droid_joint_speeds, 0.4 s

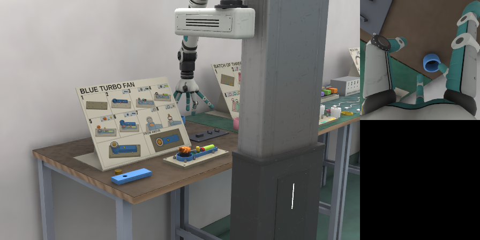R joints 19 79 71 0 30 -12, 617 -191 81, 0 0 -100, 99 -11 0, 94, tips 0 -55 146, 106 -34 135, 33 45 146, -32 44 146, -112 -36 130. Torso joints 969. Base. Camera -951 1024 518, 78 -58 -24, -60 -80 1

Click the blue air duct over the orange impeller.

[-0.05, 0.35, -0.79, 0.00, 0.44, 0.05, 0.40, 0.000, 0.000, 0.000, 0.000, 0.000, 0.000, 0.000, 0.000, 0.000, 0.000, 0.000, 0.000, 0.000, 0.000, 0.000, 0.000, 0.000, 0.000, 0.000]
